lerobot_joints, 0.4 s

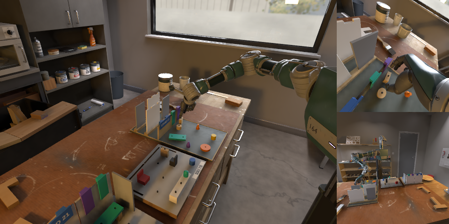R joints 56 81 -81 97 44 -82 140, 439 -555 86, 23 -7 -97, -30 -95 0, 51, tips 15 14 124, 23 80 125, 6 80 125, -10 40 66, -22 40 59. Torso joints 800. Base. Camera 536 458 656, -2 -87 -49, -100 0 2
{"j1.pos": 56.3, "j2.pos": 81.0, "j3.pos": -80.6, "j4.pos": 96.6, "j5.pos": 43.7, "j6.pos": -82.0, "j7.pos": 139.8, "grip.pos": 53, "thumb_x.pos": 14.8, "thumb_y.pos": 14.0, "thumb_z.pos": 124.0, "index_x.pos": 23.4, "index_y.pos": 79.8, "index_z.pos": 125.4, "middle_x.pos": 6.0, "middle_y.pos": 79.8, "middle_z.pos": 124.9, "ring_x.pos": -10.0, "ring_y.pos": 40.3, "ring_z.pos": 66.2, "little_x.pos": -21.5, "little_y.pos": 39.5, "little_z.pos": 59.0, "t1.pos": 799.5, "forward.pos": 0.0, "left.pos": 0.0, "turn_left.pos": 0.0}

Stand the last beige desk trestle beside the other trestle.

{"j1.pos": 56.2, "j2.pos": 80.9, "j3.pos": -80.4, "j4.pos": 95.6, "j5.pos": 43.8, "j6.pos": -82.0, "j7.pos": 139.8, "grip.pos": 53, "thumb_x.pos": 14.9, "thumb_y.pos": 14.1, "thumb_z.pos": 124.0, "index_x.pos": 23.4, "index_y.pos": 79.9, "index_z.pos": 125.5, "middle_x.pos": 6.0, "middle_y.pos": 79.9, "middle_z.pos": 124.8, "ring_x.pos": -10.1, "ring_y.pos": 40.3, "ring_z.pos": 66.2, "little_x.pos": -20.9, "little_y.pos": 39.6, "little_z.pos": 58.6, "t1.pos": 799.5, "forward.pos": 0.0, "left.pos": -0.1, "turn_left.pos": 0.0}
